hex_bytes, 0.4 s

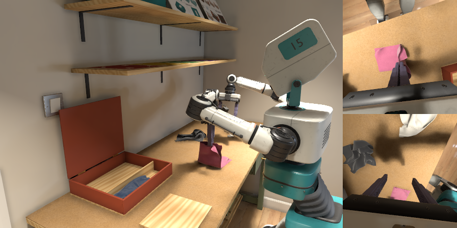R 350 425 1519, -12 97 -21, 87 0 -50, 89. L 204 472 1224, 1 100 -1, -62 -1 -79, 3. Base. Camera 596, 0 25 97, 100 1 0

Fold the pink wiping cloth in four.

8008008008008008004E47F362086E7947E27FEF81800800800
